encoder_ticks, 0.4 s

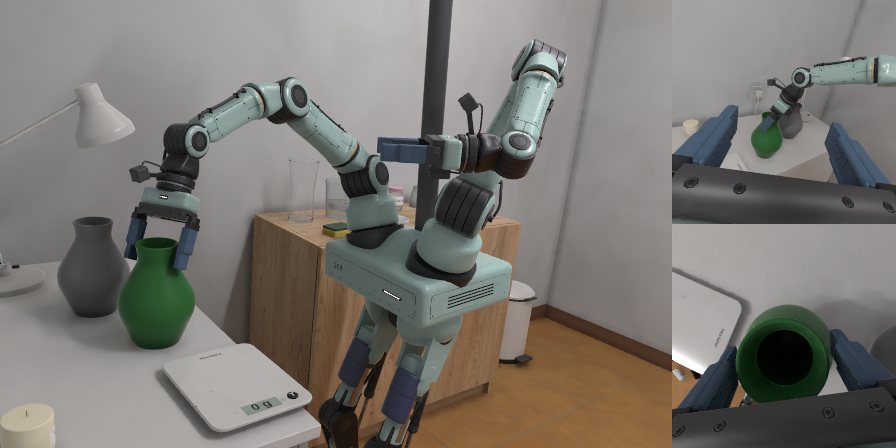R joints -19 48 -3 66 -13 45 164, 587 1 164, 33 24 -91, 59 -81 0, 94. L joints 27 -33 -16 147 78 69 49, 259 220 391, 81 -59 -3, -59 -81 1, 94. Torso joints 338. Camera 894 954 493, -58 -78 -24, -81 58 8
1834,2600,2015,2803,1903,2556,3914,94,2353,1674,1861,3717,2938,2835,2608,94,338

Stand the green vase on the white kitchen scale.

1834,2601,2014,2807,1903,2551,3914,54,2353,1674,1860,3717,2938,2835,2607,94,338
